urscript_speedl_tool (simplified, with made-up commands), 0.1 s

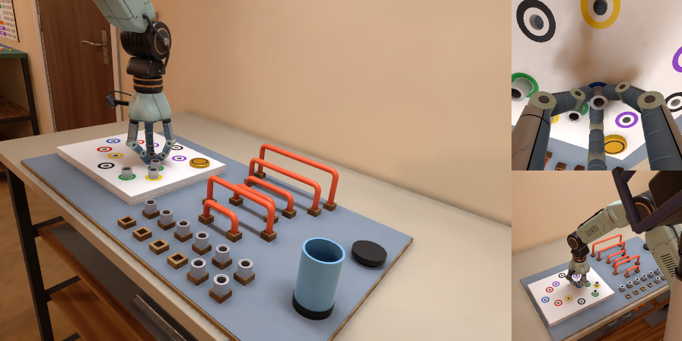R -210 316 746, 1 100 1, 64 -2 76, 13, tips 0 -13 145, 14 8 145, -13 7 145. Base. Camera 362, 4 40 91, 100 -9 0

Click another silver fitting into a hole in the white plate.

speedl(in_tool([-0.001, 0.000, 0.027, 0.00, 0.00, 0.00]), a=5)
rq_move(231)
set_thumb([0.000, 0.029, -0.023])
set_index([-0.022, -0.017, -0.033])
set_middle([0.023, -0.024, -0.034])
set_base([0.000, 0.000, 0.00])
